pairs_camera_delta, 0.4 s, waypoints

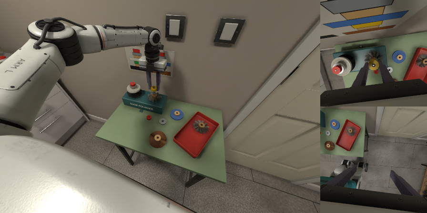R 383 91 151, 0 67 74, 93 28 -25, 128. L -35 -111 625, 0 67 74, 95 23 -21, 38. Base. Head 22 48. Camera 546, 0 -67 -74

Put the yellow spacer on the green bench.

L: position x=-44 y=+6 z=-39 rotation rx=-0.2 ry=-0.1 rz=+0.1 grip=-38 | base forward=+0 left=+0 turn_left=+0.0
